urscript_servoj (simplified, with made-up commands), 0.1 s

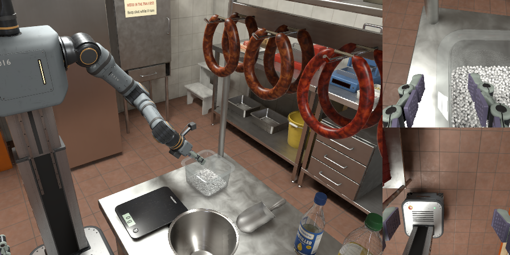R joints 57 0 59 0 -116 0, 642 -215 240, 0 0 -100, 0 -100 0, 106. L joints -11 41 108 -1 -101 -75, 374 515 86, -3 66 -75, 99 12 7, 55. Torso joints 871. Camera 1192 -67 823, -71 48 -51, 55 83 2
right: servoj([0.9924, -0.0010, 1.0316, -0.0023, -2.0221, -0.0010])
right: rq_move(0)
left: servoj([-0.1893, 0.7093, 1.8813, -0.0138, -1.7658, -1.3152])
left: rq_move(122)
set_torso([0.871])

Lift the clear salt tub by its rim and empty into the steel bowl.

left: servoj([-0.1910, 0.6659, 1.8477, -0.0582, -1.7252, -1.3257])
left: rq_move(130)
